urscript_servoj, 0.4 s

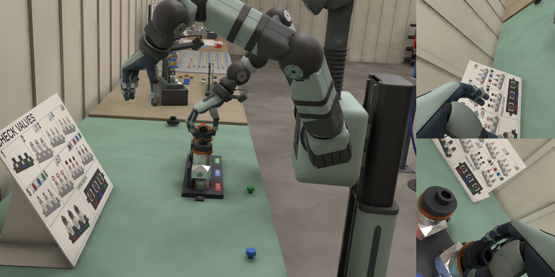R joints 155 15 63 127 50 -8 7, 402 -17 143, 0 0 -100, 96 26 0, 45, tips 13 9 104, 17 67 105, 4 68 105, -10 62 102. L joints 162 36 28 65 59 -61 -90, 503 348 315, -1 0 -100, -82 57 1, 66, tips 13 0 105, 20 -79 106, 5 -78 106, -8 -34 55. Torso joints 623. Base. Camera 257 1372 547, 9 -95 -29, -99 -11 5
servoj([2.7006, 0.2678, 1.1003, 2.2180, 0.8774, -0.1439, 0.1286]) # right
rq_move(111) # right
set_thumb([0.013, 0.009, 0.104]) # right
set_index([0.017, 0.067, 0.105]) # right
set_middle([0.004, 0.068, 0.105]) # right
set_ring([-0.010, 0.062, 0.102]) # right
servoj([2.8209, 0.6238, 0.4955, 1.1355, 1.0344, -1.0690, -1.5719]) # left
rq_move(46) # left
set_thumb([0.013, 0.000, 0.105]) # left
set_index([0.020, -0.079, 0.106]) # left
set_middle([0.005, -0.078, 0.106]) # left
set_ring([-0.008, -0.034, 0.055]) # left
set_torso([0.623])
set_base([0.000, 0.000, 0.0000])

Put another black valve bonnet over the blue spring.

servoj([2.7309, -0.1234, 1.1145, 1.9483, 1.2189, -0.5130, 0.8410]) # right
rq_move(160) # right
set_thumb([0.013, 0.022, 0.103]) # right
set_index([0.016, 0.061, 0.105]) # right
set_middle([0.003, 0.063, 0.104]) # right
set_ring([-0.010, 0.059, 0.101]) # right
servoj([2.8205, 0.6215, 0.4957, 1.1335, 1.0345, -1.0706, -1.5712]) # left
set_base([0.000, 0.000, 0.0001])
